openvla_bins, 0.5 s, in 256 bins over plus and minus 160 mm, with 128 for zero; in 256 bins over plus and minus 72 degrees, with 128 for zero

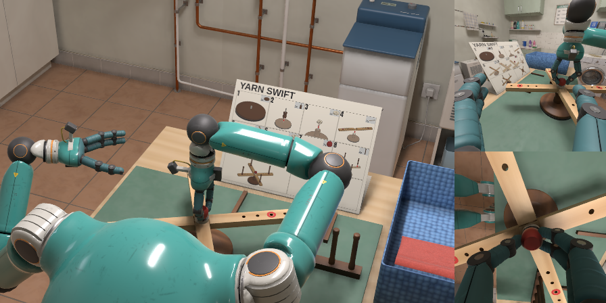R -62 144 1684, -3 82 57, 17 -55 81, 21, tips 0 -19 145, 12 20 146, -12 19 146. L -272 4 1732, 99 2 13, 9 57 -82, 126, tips 0 75 145, 12 -74 147, -12 -74 147. Base. Camera 1225, 2 -82 -57

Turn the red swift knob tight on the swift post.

127 127 130 125 215 188 12 128 130 126 128 127 127 128 126 127 128 128 128 128 128 128 255 128 128 128 128 128 128 128 128 128 128 128 128
